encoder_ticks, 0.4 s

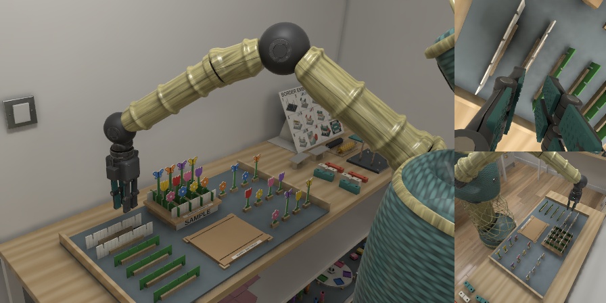R joints 128 -11 16 73 -7 -55 108, 870 42 169, -1 0 -100, -100 -7 1, 24. Torso joints 615. Base. Camera 53 749 833, 50 -75 -42, -82 -57 5
3509,1921,2229,2884,1968,1422,3281,24,615,0,0,2048

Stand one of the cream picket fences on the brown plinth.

3458,1889,2185,2880,2014,1480,3396,24,615,0,0,2048
